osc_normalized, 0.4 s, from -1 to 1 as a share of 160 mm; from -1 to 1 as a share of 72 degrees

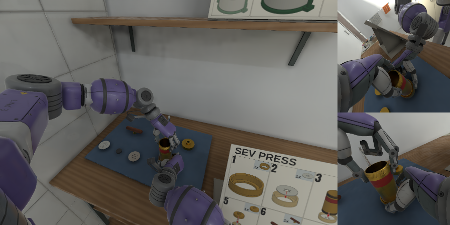R 429 261 28, 35 68 -65, 88 -47 -1, 39, tips 15 9 124, 15 82 125, 6 45 63, -10 44 56. L 432 272 110, 1 0 -100, -8 100 0, 47, tips 16 -16 124, 24 -78 125, 6 -79 125, -10 -43 56. Base. Camera 107 47 573, 68 43 -59, 54 -84 0

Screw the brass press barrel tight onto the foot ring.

[0.000, 0.000, 0.000, 0.000, 0.000, 0.000, 0.50, 0.000, 0.000, 0.000, 0.000, -0.005, -0.005, 0.000, 0.000, 0.000, 0.000, 0.000, 0.000, 0.000, -0.003, 0.004, 0.003, 0.003, -0.638, 0.32, -0.008, -0.006, -0.005, 0.000, 0.000, 0.000, 0.000, 0.000, 0.000, 0.000, 0.000, 0.000, 0.000, 0.000, 0.000]
